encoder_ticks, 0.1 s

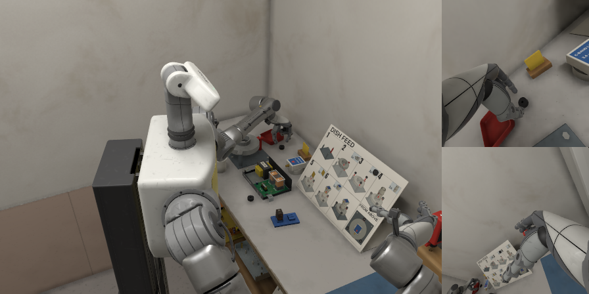R joints 29 42 -5 110 -97 57 -116, 578 -105 436, -7 97 -24, 99 4 -12, 104, tips 9 -10 133, 25 112 135, 7 113 135, -11 113 131. L joints 8 43 40 66 45 -69 -30, 441 813 50, 0 0 -100, -96 -26 0, 22, tips 14 -23 134, 17 -76 135, 7 -47 80, -11 -43 71. Torso joints 811. Base. Camera 145 -897 1165, 0 83 -55, 100 -3 -4
2381,2522,1992,3304,948,2697,731,104,9,-10,133,25,112,135,7,113,135,-11,113,131,2135,2538,2504,2800,2556,1267,1704,22,14,-23,134,17,-76,135,7,-47,80,-11,-43,71,811,0,0,2048

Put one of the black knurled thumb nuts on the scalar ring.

2382,2522,1992,3304,948,2697,731,104,9,-10,133,25,112,135,7,113,135,-11,113,131,2135,2537,2504,2797,2556,1271,1701,26,14,-22,134,16,-80,135,7,-47,80,-11,-43,71,811,0,0,2048
